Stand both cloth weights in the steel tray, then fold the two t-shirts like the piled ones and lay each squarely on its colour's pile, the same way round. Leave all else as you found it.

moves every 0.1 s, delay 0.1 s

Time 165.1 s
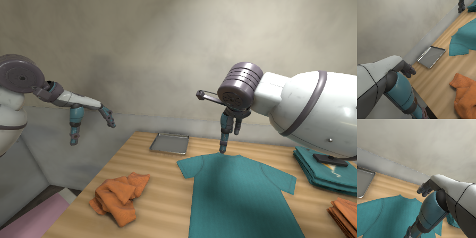C527 R546576359500600500552500585119t521486652i530630654m506630655e621543264 L421570361500600500447500415119t521513652i530370654m506370654e345594284 E532526

hold
E491503
E467512
E434524
E401536
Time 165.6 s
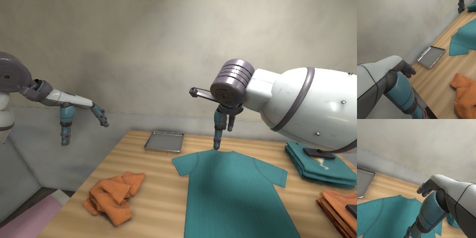C528 R536575362500600500546500589119t521486652i530630654m506630655e618542273 L411569355500600500453500412119t521513652i530370654m506370654e341593273 E528528

E378544
E368547
E373545
E393538
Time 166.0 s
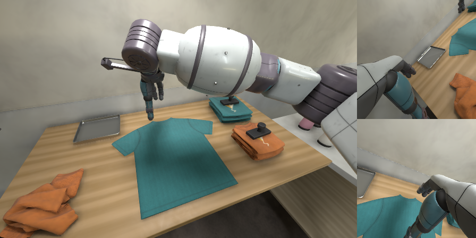C540 R456570360500600500490500599119t521486652i530630654m506630655e573537331 L355564286500600500509500400119t521513652i530370654m506370654e342588179 E495540

E426527
hold
hold
hold
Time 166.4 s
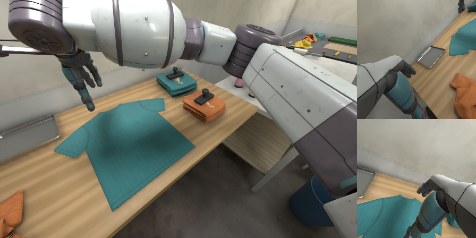C545 R424568346500600500466500594119t521486652i530630654m506630655e545535347 L345562249500600500533500406119t521513652i530370654m506370654e358586143 E481545

hold
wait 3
R500498500 L500499500
R500494500e497510499 L500494500e500496501
R500488500e495514497 L500488500e500492502
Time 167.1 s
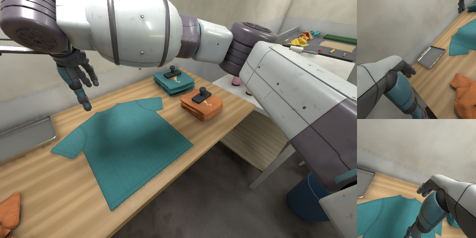C545 R423568346500600500465500594119t521486652i530630654m506630655e544535347 L345562248500600500534500406119t521513652i530370654m506370654e359586141 E480545

R500484499e494509496 L500484500e500487502
R500479499e494502495 L500480499e499482501
R500475499501500500500e493498495 L500475499e498478502
R500473500e493495494 L500472500501500500500e497476502
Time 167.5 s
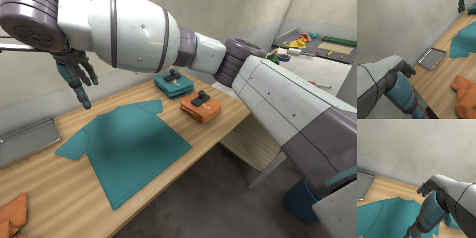C545 R422567347499600500465500594119t521486652i530630654m506630655e541545347 L344561249500600500534500406119t521513652i530370654m506370654e358587144 E480545

R500476501e495493495 L501475501e498478501
R500479500e496491495 L501479501e499480501
R500480500e496490495 L500480500e499481501
R500479500e496490495 L499479500e499481502
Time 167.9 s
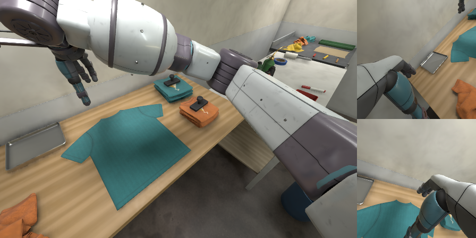C545 R422566349499600501465499594119t521486652i530630654m506630655e538552347 L343560252500600501535501406119t521513652i530370654m506370654e356586147 E480545

R500478500e496489495 L500478500e499480502
R500478500e497487495 L500478500e499479501
R500480500e497487495 L500480500e500481500
R500480500e497487495 L500480500e500481501
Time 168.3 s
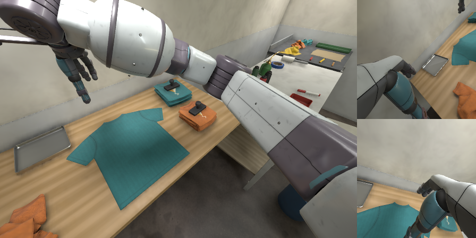C545 R421565352499600501465499594119t521486652i530630654m506630655e535556347 L342560254500600501535501406119t521513652i530370654m506370654e355586150 E480545

R500479500e497487495 L500479500e500480501
R500478500e496487494 L500478500e500479501
R500477500e496487493 L500477500e500479500
R500478500e497486493 L500478500e501479500
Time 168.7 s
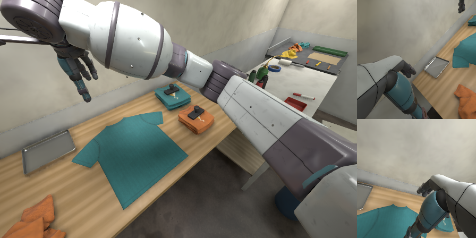C545 R420566354499600501465499594119t521486652i530630654m506630655e533560347 L341560256500600501535501406119t521513652i530370654m506370654e354587153 E480545

R500479499e497487492 L500479500e501479500
R500479499e496489491 L500479500e501479500
R500483500e496491490 L500482500e502481499
R500489500e498494489 L500487500e504484498
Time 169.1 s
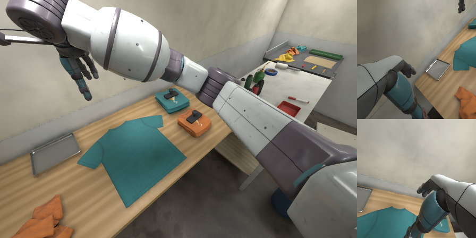C545 R419567358499600501465499594119t521486652i530630654m506630655e530566347 L340562260500600501535501406119t521513652i530370654m506370654e353589156 E480545

R500495501e497501489 L500493501e504490499
R499501501e495509492 L500499501499500500500e502496500
R499504500499500500500
hold
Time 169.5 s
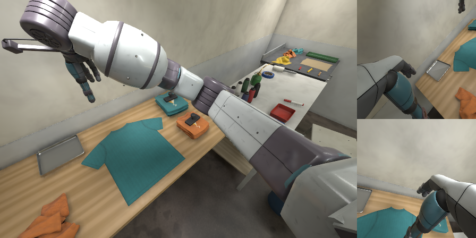C545 R417573361499600500465500594119t521486652i530630654m506630655e527575346 L339567263500600500535500406119t521513652i530370654m506370654e353593159 E480545

hold
hold
hold
B501497503
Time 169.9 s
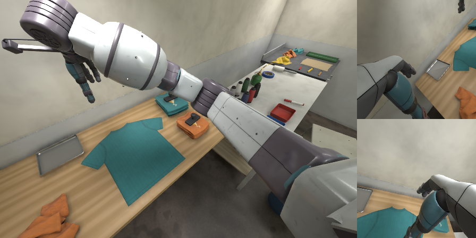C545 R417572361499600500465500594119t521486652i530630654m506630655e528574346 L339566263500600500535500406119t521513652i530370654m506370654e353592159 E480545

B502492508
B503487514
B504482520
B505477525
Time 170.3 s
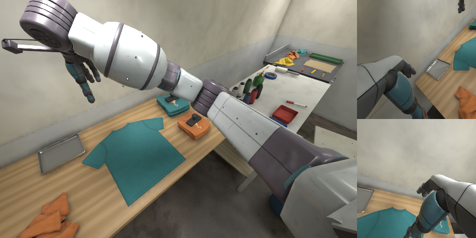C545 R417572361499600500465500594119t521486652i530630654m506630655e528574347 L339566263500600500535500406119t521513652i530370654m506370654e355592158 E480545

B506472529
B507469533
R501500501 B508467536
B508465538
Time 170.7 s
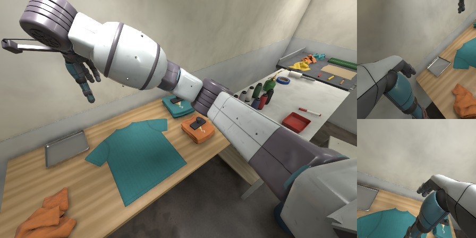C545 R417572361499600500465500594119t521486652i530630654m506630655e527574347 L339566263500600500535500406119t521513652i530370654m506370654e355592158 E480545

B508464539
B508464539
B508465538
B508467536
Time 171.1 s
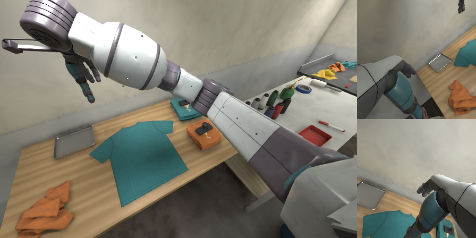C545 R417572361499600500465500594119t521486652i530630654m506630655e527574347 L339566263500600500535500406119t521513652i530370654m506370654e355592158 E480545

B508469533
B507472530
B505477526
B504481521
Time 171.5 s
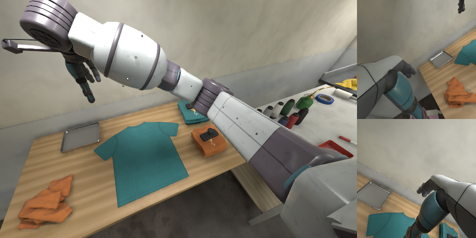C545 R417572361499600500465500594119t521486652i530630654m506630655e527574346 L339566263500600500535500406119t521513652i530370654m506370654e353592159 E480545

B503486515
B502491509
hold
hold
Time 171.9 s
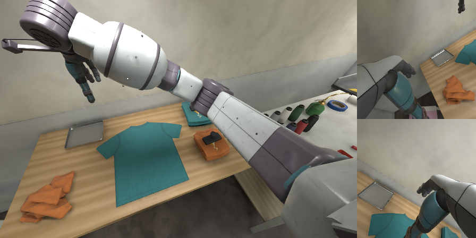C545 R417572361499600500465500594119t521486652i530630654m506630655e527574346 L339566263500600500535500406119t521513652i530370654m506370654e353592159 E480545

hold
hold
hold
hold
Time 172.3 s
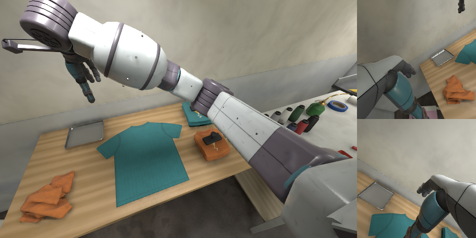C545 R417572361499600500465500594119t521486652i530630654m506630655e528574346 L339566263500600500535500406119t521513652i530370654m506370654e353592159 E480545

hold
hold
hold
R511504500500502500500t500501501i500499501m500498500e513496504
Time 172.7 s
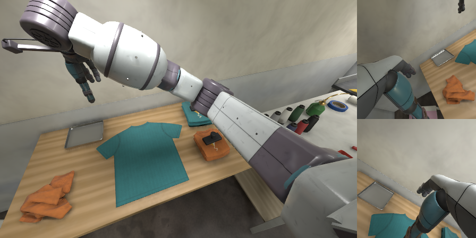C545 R417572361499600500465500594119t521486652i530630654m506630655e528574346 L339566263500600500535500406119t521513652i530370654m506370654e353592159 E480545

R523508500500504500500t500505501i500495501m500495500e528491508
R536512500500506500500t500508501i500492501m500492500e543483511
R544515500500507500500t500511501i500491500m500490500e553476512
R548516500499508500500t500512501i500495499m500489500e557471510
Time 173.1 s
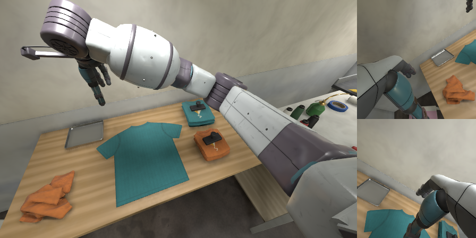C545 R431578361499600501473499596107t521493653i530619657m506622654e545568350 L339566263500600500535500406119t521513652i530370654m506370654e353592159 E480545

R547517500499509500500i500497498m500489500e556468507
R546516500499509500500i500496499m500489500e554464504
R547517499499508500500t500501498i500493499m500489500e551467500
R547516500499508499500t500504499i500491500m500495500e546483496
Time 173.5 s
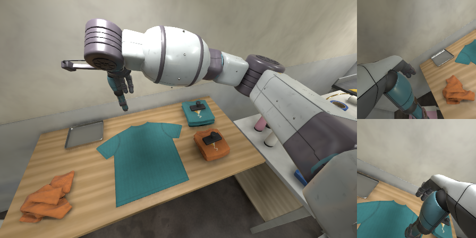C545 R449584361499600501484499599088t522503654i530614655m506610654e563557352 L339566263500600500535500406119t521513652i530370654m506370654e353592159 E480545

R547516500499508499500t500508500i500496500m500495500e541500493
R547517500499508500500t500504500i500495500e540508490
R547518500499508499500t500504500i500496500e540509489
R546516500500508499500t500503500e539507487
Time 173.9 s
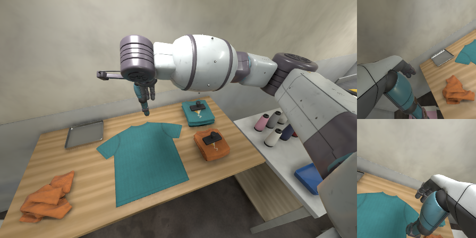C545 R470592361499600500496500600075t522509654i530606655m506604654e583555349 L339566263500600500535500406119t521513652i530370654m506370654e353592159 E480545

R546518499500509499500t500503500e539507486
R546517499500509500500i500498500m500499500e540505484
R546518499499508499500t500506500i500495500m500498500e540505482
R546517500499508499500t500501500i501500500m500501500e540504480
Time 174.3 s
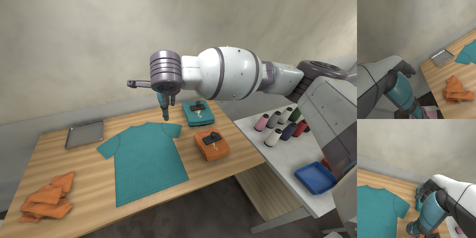C545 R492600360499600500510500600069t522513654i530602655m506602655e605558341 L339566263500600500535500406119t521513652i530370654m506370654e353592159 E480545

R546517500500508499500i500501500m500501500e540502479
R547518499500508499500
R546516500500508500500i500501500
R546516500500508500500
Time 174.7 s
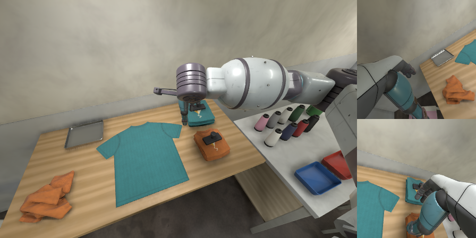C545 R513607360499600500522500598069t522513653i530603655m506603654e623559331 L339566263500600500535500406119t521513652i530370654m506370654e353592159 E480545

R547517499500508499500
R547517499500509499500e535494471
R545517499500508500500
R541515500500507500500
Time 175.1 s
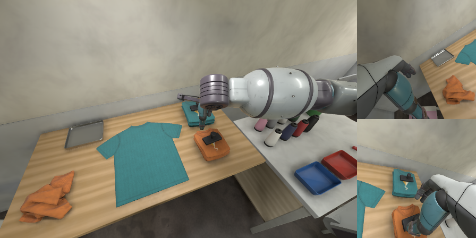C545 R533615360499600500534500594070t522513653i530603655m506603654e638558317 L339566263500600500535500406119t521513652i530370654m506370654e353592159 E480545

R536514500500507499500
R528511500500505499500
R520508500500504500500
R511504500500502500500
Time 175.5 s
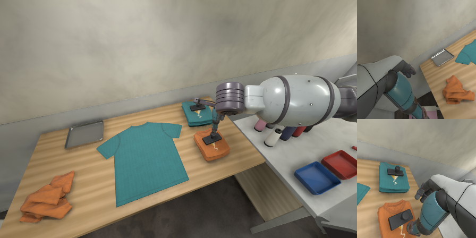C545 R545620360500600500541500591070t522513653i530603655m506603654e645556310 L339566263500600500535500406119t521513652i530370654m506370654e353592159 E480545

hold
hold
hold
R497505501t500503500i500497500m500496500
